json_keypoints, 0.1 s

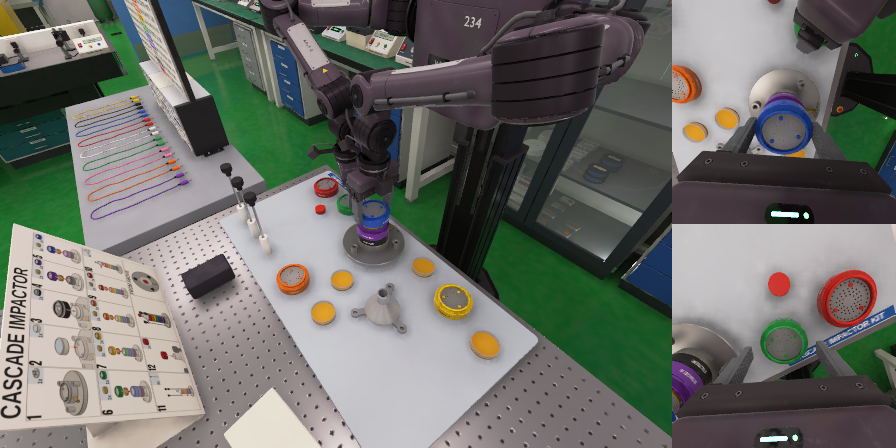R 325 -136 65, 0 0 -100, -43 -90 0, 91. L 365 22 132, 0 -1 -100, -100 -1 0, 77. Base. Camera 728 465 652, -36 -62 -70, -82 56 -7
{"right": {"points": [324.8, -135.8, 184.8, 348.9, -85.8, 64.8, 301.1, -185.6, 64.7]}, "left": {"points": [364.8, 22.3, 251.9, 316.9, 21.0, 131.8, 413.6, 22.4, 132.1]}, "base": [0.0, 0.0, 0.000]}

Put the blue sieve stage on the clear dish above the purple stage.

{"right": {"points": [324.7, -135.9, 179.6, 348.9, -86.1, 59.6, 301.0, -185.9, 59.6]}, "left": {"points": [364.0, 22.4, 248.9, 321.0, 21.3, 128.7, 407.9, 22.5, 129.0]}, "base": [0.0, -0.1, 0.000]}
